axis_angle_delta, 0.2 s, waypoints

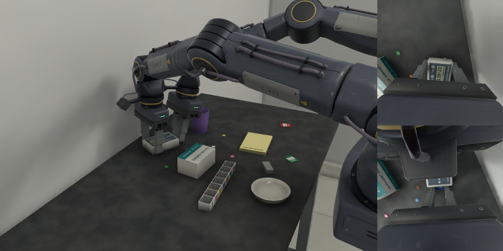R 658 48 18, 6 24 -97, 97 -25 0, 23. L 680 133 18, 1 4 -100, 97 -25 0, 60. Camera 1 771 527, 58 -69 -44, -77 -64 -2

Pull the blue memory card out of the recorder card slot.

right position: -0.2 -0.7 0.0; rotation: 0.77 -0.20 0.60 0.7; gripper: 0.0
left position: 0.0 -0.1 0.0; rotation: 0.38 0.90 0.21 0.5; gripper: 5.0
